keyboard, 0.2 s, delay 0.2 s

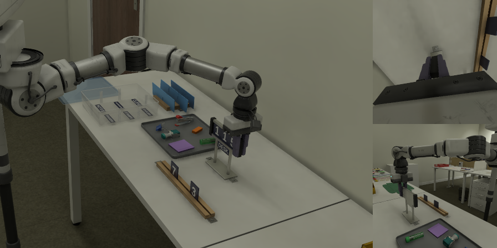R 211 733 1299, 0 100 0, -87 0 -49, 15. Camera 846, 3 45 89, 100 -7 0

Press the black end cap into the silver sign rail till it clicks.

> a2 r1 w5 x15
